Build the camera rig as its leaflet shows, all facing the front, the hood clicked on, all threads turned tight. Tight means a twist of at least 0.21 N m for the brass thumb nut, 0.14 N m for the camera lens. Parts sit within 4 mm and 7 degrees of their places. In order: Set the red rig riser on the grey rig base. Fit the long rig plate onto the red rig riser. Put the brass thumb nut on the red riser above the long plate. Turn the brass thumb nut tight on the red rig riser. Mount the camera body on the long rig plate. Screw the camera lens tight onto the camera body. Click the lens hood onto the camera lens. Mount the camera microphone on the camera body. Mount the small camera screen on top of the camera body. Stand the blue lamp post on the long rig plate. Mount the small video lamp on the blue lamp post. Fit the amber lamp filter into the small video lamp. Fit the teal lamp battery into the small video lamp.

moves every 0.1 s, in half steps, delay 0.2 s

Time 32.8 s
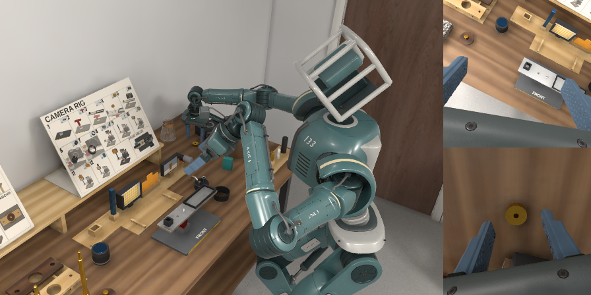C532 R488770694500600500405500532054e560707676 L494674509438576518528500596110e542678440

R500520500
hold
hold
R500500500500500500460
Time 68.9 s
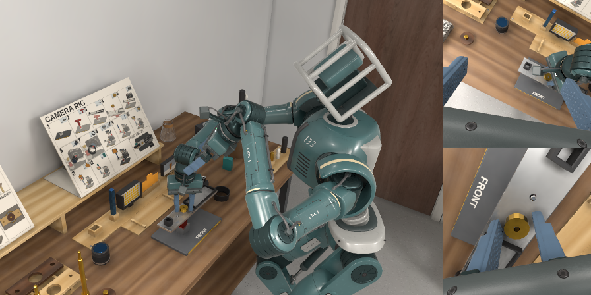C532 R483753550497600499404497472035e521700616 L494674509438576518528500596110e542678440

hold
R500500500500496500500
R500500500500500500474
hold
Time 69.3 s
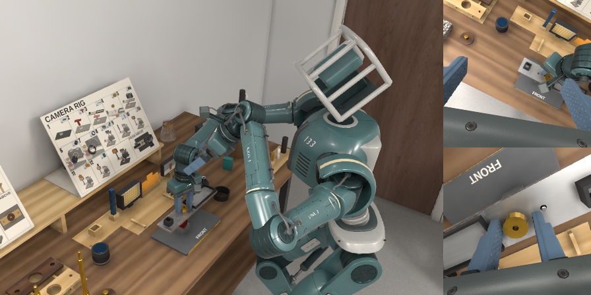C532 R483753550498600499426498432035e521699616 L494674509438576518528500596110e542678440

hold
hold
R500500500500508500500e503510501
R500500500498544501500
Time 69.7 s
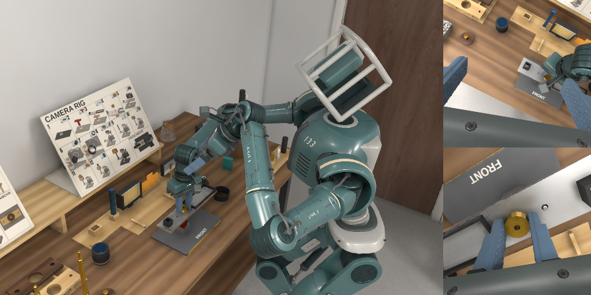C532 R483753550498600499427498432027e521699616 L494674509438576518528500596110e542678440

R500500500497584499500
R499500498497602499500
R499500498497606499500
R499500498497606499500
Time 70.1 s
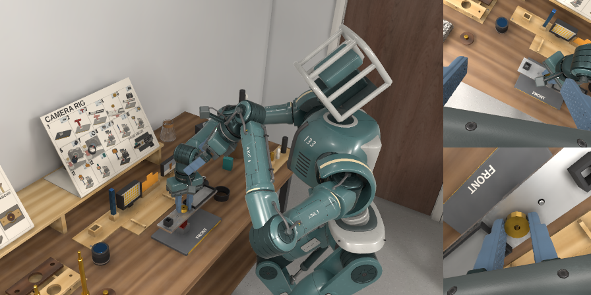C532 R484753550498600499409497459026e521701616 L494674509438576518528500596110e542678440

R499500498497606499500
R499500498496606500500
R497500499496606502500
R497500499498606501500
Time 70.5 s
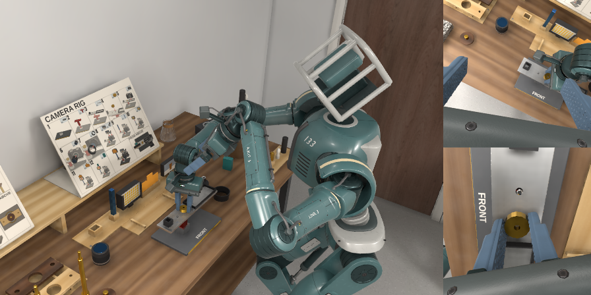C532 R484753550498600499406499535026e522703616 L494674509438576518528500596110e542678440

R497500499497608499500
R498498501497608499500
R500498500497606499500
R500498500498606501500e504518495
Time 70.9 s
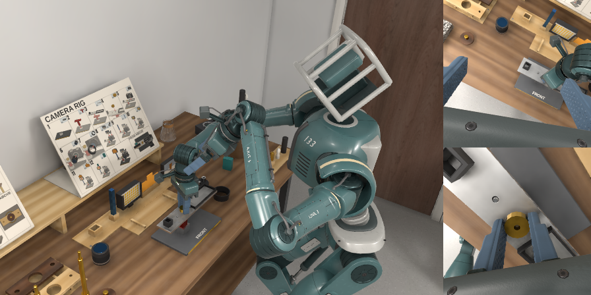C532 R484753550498600499459501591026e522705615 L494674509438576518528500596110e542678440

R499498498497608499500
R497498499497606499500
R497498499497608499500
R500498500497608499500
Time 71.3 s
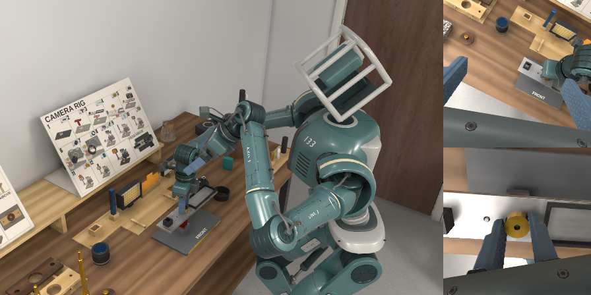C532 R484753550498600499536502593026e523709615 L494674509438576518528500596110e542678440

R500498500497600499500
R500498500497566499500
hold
hold
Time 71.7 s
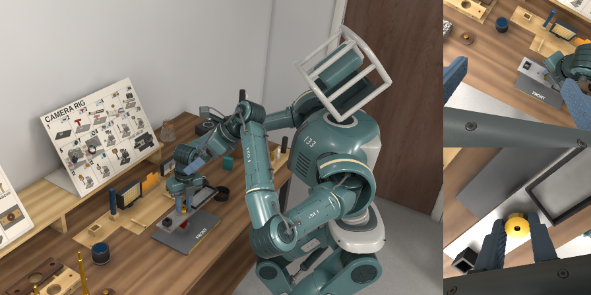C532 R484753550498600499590502543027e524711613 L494674509438576518528500596110e542678440

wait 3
R499498498
hold
hold
R499498498498502501510
R499498498498502501509
hold
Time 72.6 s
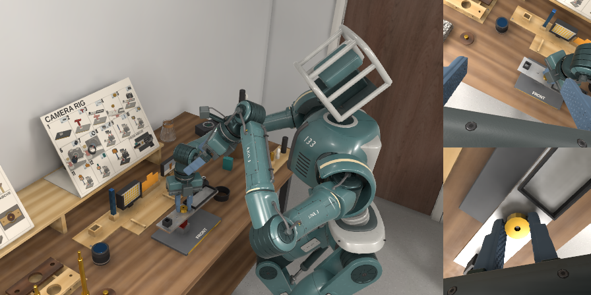C532 R484753550498600499594502533026e524712613 L494674509438576518528500596110e542678440

hold
R500498500
R500492500
R501480502
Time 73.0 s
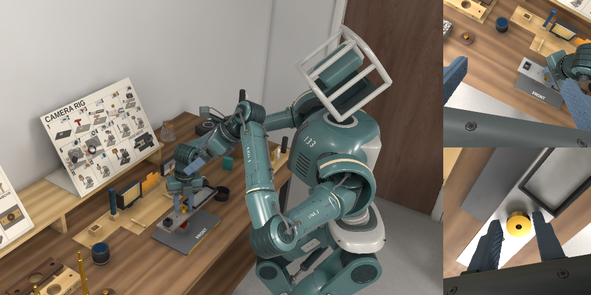C532 R483752550497600498595503532035e524712613 L494674509438576518528500596110e542678440

R503468501
R501458502e490470503
R501454502e487456505
R501458502e489460506
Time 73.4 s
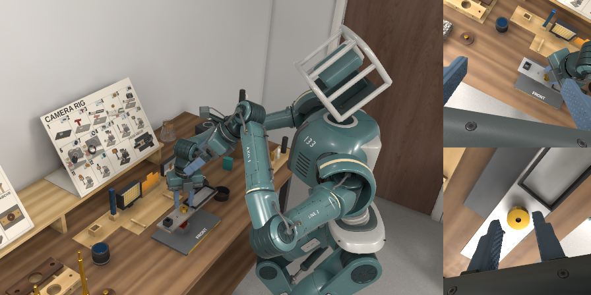C532 R484747550497600498595503532035e524710613 L494674509438576518528500596110e542678440

R500468500e493468504
R500482500e496478505
hold
hold
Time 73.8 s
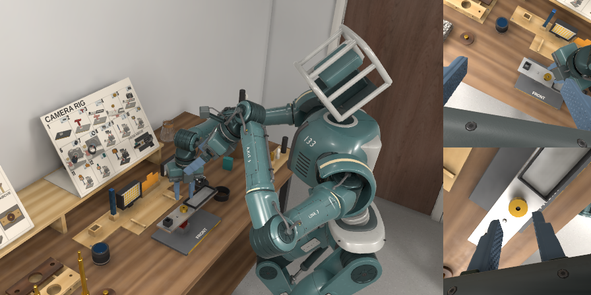C532 R484739550497600498595503532035e522702614 L494674509438576518528500596110e542678440

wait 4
R502502499
hold
hold
hold
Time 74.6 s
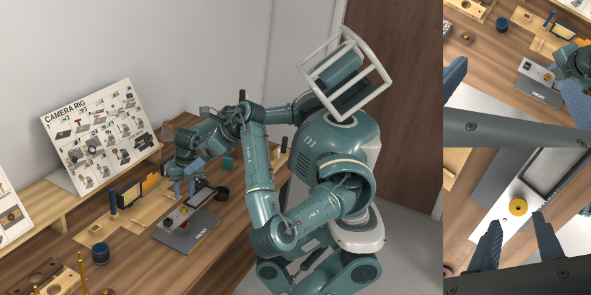C532 R484739550497600498595503532035e521701615 L494674509438576518528500596110e542678440

B499499501
B495496503
B490491505
B485486508
R501498502 B481481511
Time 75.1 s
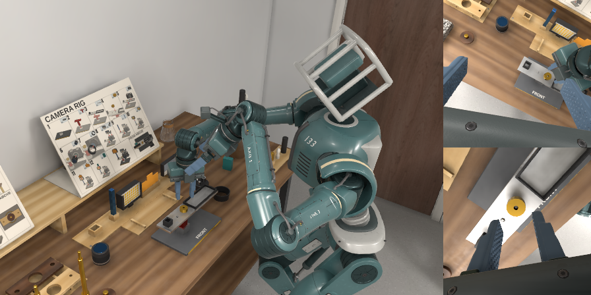C532 R484739550498600498595503532035e522701615 L494674509438576518528500596110e543678440

B477476514
B473472517
B469470519
B466467520
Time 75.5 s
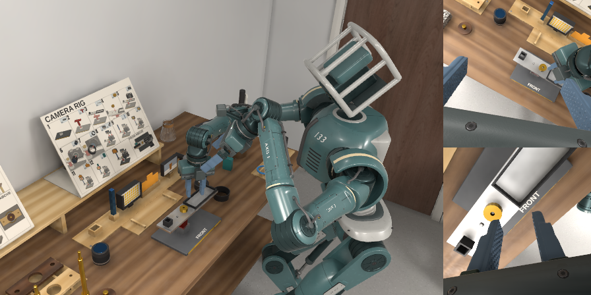C532 R494739555498600498593503536035e528701620 L506674514437576516524500597110e554678446

B465465521
B464463522
B463462522
B462462523
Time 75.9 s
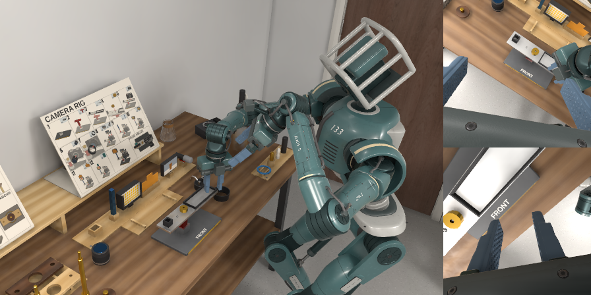C532 R509739562498600498591503542035e538701629 L523674522436576512518500598110e576678457

B462463523
B463464522
B465465520
B468468519
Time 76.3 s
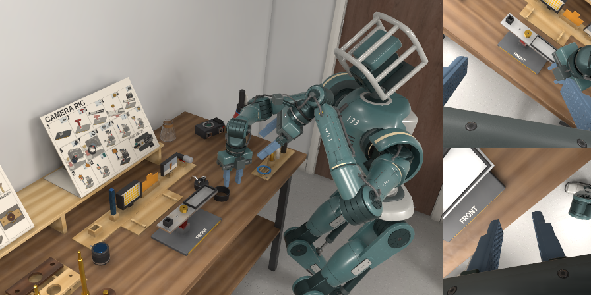C532 R526739572498600498588503548035e550701640 L542674532436576507511500599110e599678471

B471471518
B475474516
B479479513
B483483510
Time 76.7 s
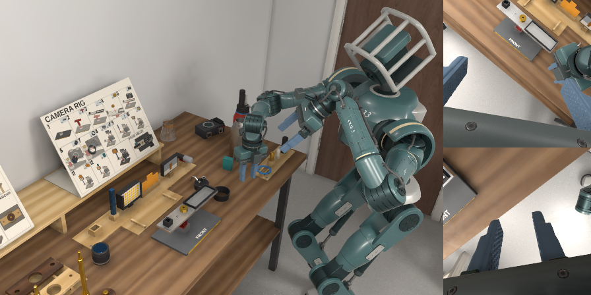C532 R539739580498600498585503553035e559701651 L558674542435576504506500600110e618678484

B487488507
B492493504
B497497502
B498495503
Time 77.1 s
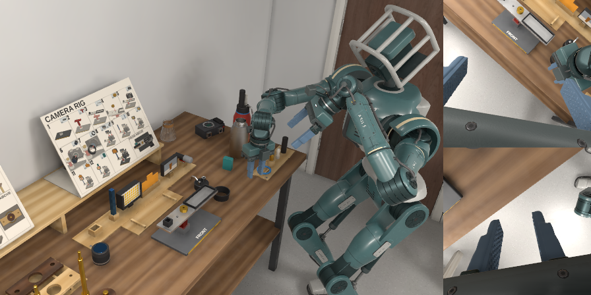C532 R545739585498600497583503555035e564701657 L565674547435576502503500600110e628678492

B494488505
B489480509
B486474512
B485470514
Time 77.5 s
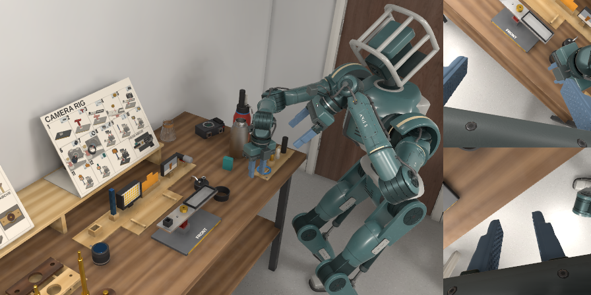C532 R546739587498600498583503556035e565701659 L566674550435576501502500600110e631678495

B484467514
B483467514
B484470513
B487475512
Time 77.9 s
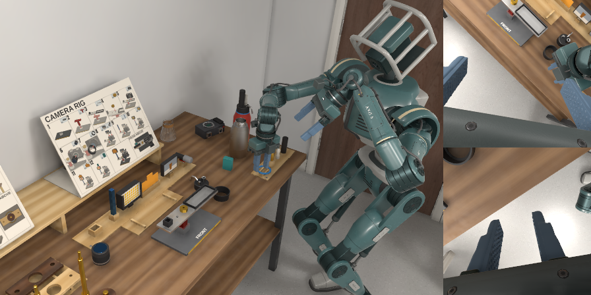C532 R551739597498600498580503559035e567701668 L573674560435576499497500600110e639678508

B491482509
B494489505
hold
hold
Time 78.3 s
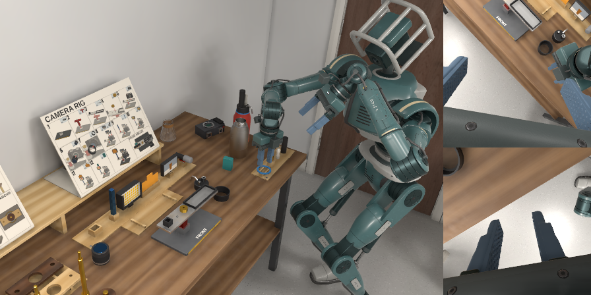C532 R554739604498600497578503562035e568701677 L578674569435576496494500600110e646678519

B500500501
B499498501
B498496502
B498495502
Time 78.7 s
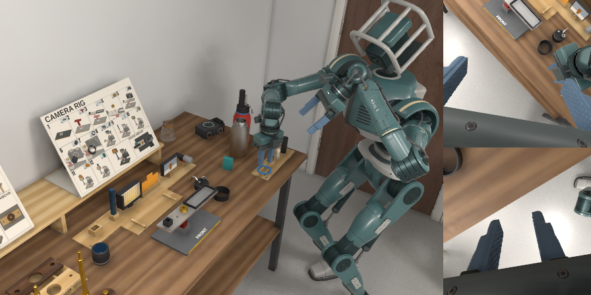C532 R555739604498600497578503562035e568701678 L578674569435576496494500600110e646678520

B498495502
B497495502
B497494503
B496493503
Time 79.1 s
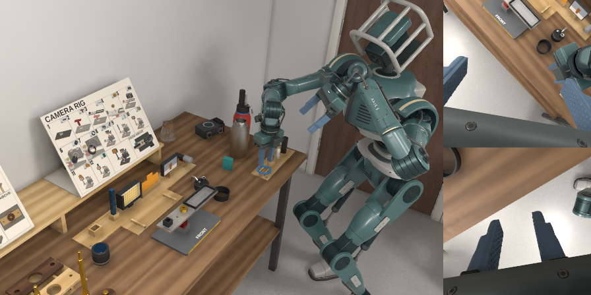C532 R555739606498600497578503562035e568701679 L579674570435576496494500600110e647678522

B496493503
B496493503
B496492504
B496491504
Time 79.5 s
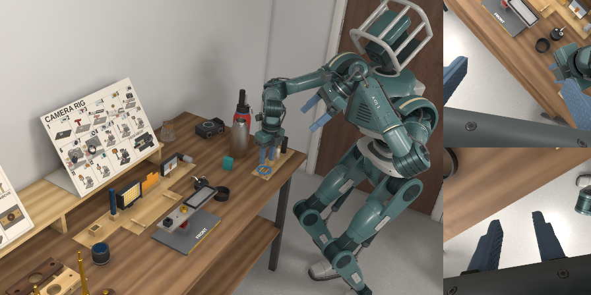C532 R556739608498600497577503563035e569701682 L580674573435576495493500600110e649678525

B495491504
B495491504
B495490505
B495490505
